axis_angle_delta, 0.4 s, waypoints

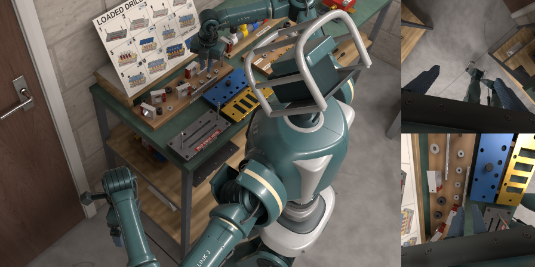R 476 -267 149, 0 0 -100, -98 -22 0, 16. L 302 383 185, 0 0 -100, 39 -92 0, 110. Base. Camera -129 747 1286, 31 -52 -79, -83 -56 4

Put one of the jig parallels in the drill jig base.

right position: 1.0 -0.6 -7.4; rotation: 0.01 -0.02 -1.00 22.0
left position: 0.0 0.0 0.0
base: 0.0 0.0 0.0
